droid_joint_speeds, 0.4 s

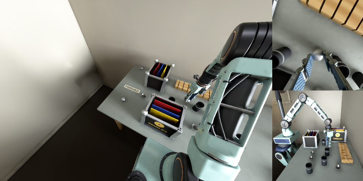R joints -10 40 -16 100 15 41 -56, 540 -19 79, 1 0 -100, 66 -75 1, 35. Torso joints 389. Base. Head 28 52. Camera -13 170 698, 54 29 -79, 47 -88 0

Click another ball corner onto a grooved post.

[-0.25, -0.54, -0.25, 0.14, -0.09, 0.40, 0.38, 1.00, 0.001, 0.000, 0.000, 0.000, 0.00, 0.00]
